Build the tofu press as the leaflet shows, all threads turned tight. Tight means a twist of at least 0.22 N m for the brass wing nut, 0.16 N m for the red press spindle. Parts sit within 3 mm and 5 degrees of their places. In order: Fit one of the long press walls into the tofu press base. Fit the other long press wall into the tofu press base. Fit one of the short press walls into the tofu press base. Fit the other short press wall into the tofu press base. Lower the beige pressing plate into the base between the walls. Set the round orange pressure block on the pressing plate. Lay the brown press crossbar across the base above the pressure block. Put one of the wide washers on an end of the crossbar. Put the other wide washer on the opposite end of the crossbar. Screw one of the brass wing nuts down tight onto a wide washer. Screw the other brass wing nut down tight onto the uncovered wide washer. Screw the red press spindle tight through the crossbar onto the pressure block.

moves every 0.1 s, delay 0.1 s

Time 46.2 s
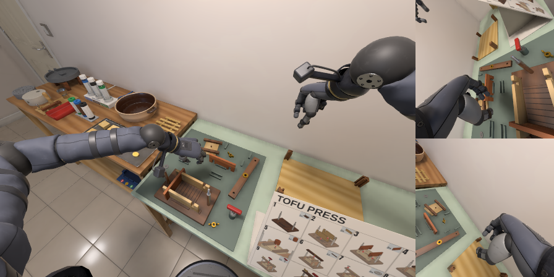C547 R566574338500600500509500600016t515524624i515569625m506543574r490540566l478539560e628554272 L487631342496596529401500485026t515474624i524433626m506433626r490459566l478461559e390572296

L540514522501469500500
L540514522501469501500
L539515522500469501500e560524519
L538515521500469501500e562520515
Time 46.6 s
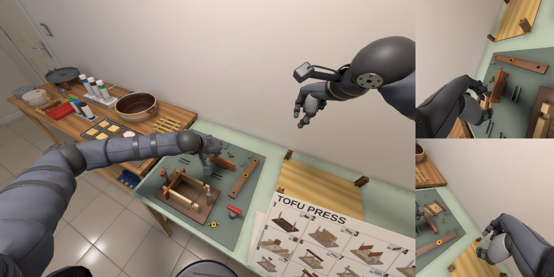C547 R566574338500600500509500600016t515524624i515569625m506543574r490540566l478539560e628554272 L504636352483595525417500444026t515474624i524433626m506433626r490459566l479461560e410583306

L535516520501470501500e562518509
L530519517501473501500e558516503
L525523514500478501500e550514499
L516528509500488501500e534513496
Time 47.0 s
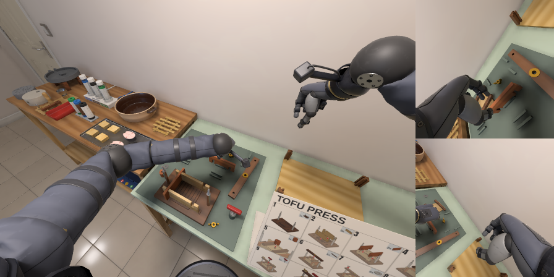C547 R566574338500600500509500600016t515524624i515569625m506543574r490540566l478539560e627554272 L517644360474595516447499415026t515474624i524433626m506433626r490459566l479461560e436591311

L508529505e518511494
L502519502501499500500
hold
L499501499500500500500
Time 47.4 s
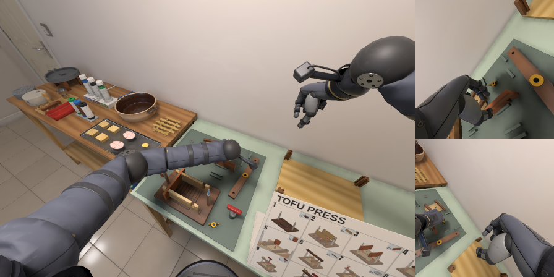C547 R566574338500600500509500600016t515524624i515569625m506543574r490540566l478539560e627554271 L521653362472595514454500411026t515474624i524433626m506433626r490459566l479461560e446595309

hold
hold
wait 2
L499509499
L498518499500501500500t500496500i500506500m500505500
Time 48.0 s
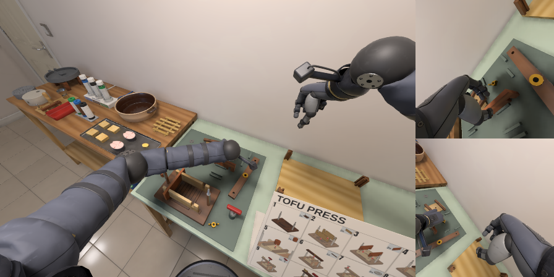C547 R566574338500600500509500600016t515524624i515569625m506543574r490540566l478539560e627554272 L520653362472595514454499411026t515474624i524433626m506433626r490459566l479461560e446595309

L499520499t500495500m500506500
L500516500t500495500i500507500
L500510500t500495500i500507500m500506500
Lt500496500i500507500m500506500
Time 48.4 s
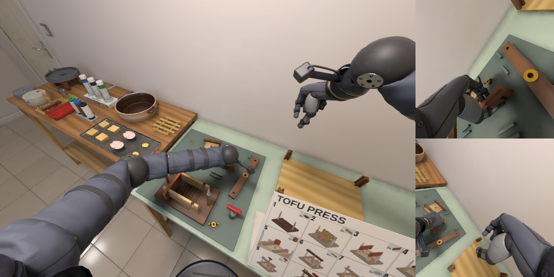C547 R566574338500600500509500600016t515524624i515569625m506543574r490540566l478539560e627554272 L520660362472595514453499412017t515470624i524438626m506438626r490459566l479461560e447598307

Lt500496500i500507499m500506499
Lt500495500i499507499m500506499
Lt501500500i499502500m500506500
Lt501496499i499503499m500501499
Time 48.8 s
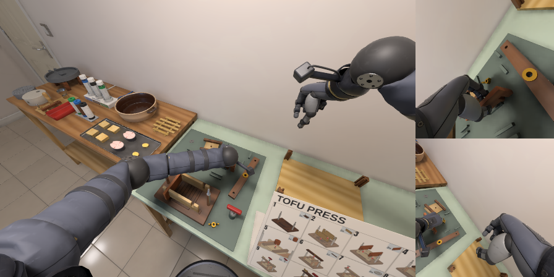C547 R566574338500600500509500600016t515524624i515569625m506543574r490540566l478539560e627554272 L520661362472595514453499412008t515467625i524445626m506444625r490459566l479461560e447599307

Lt501491497i499504498m500502498r500500498l500500498
Lt501485495i499506497m500503497r500500497
L500497500l501500497
L500485500i498507498m500505498r500500497
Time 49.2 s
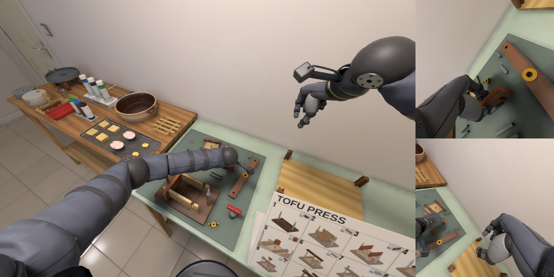C547 R566574338500600500509500600016t515524624i515569625m506543574r490540566l478539560e627554272 L520661362472595514453499412006t515466624i524445626m506445625r490459564l479461558e447599307

L499471498t501488497r500500497l501499497
L495461492500498501500e489485509
L490461487500494501500m499506497r500500497l500500498e489486508
L489470485500485500500l500500498e497494504
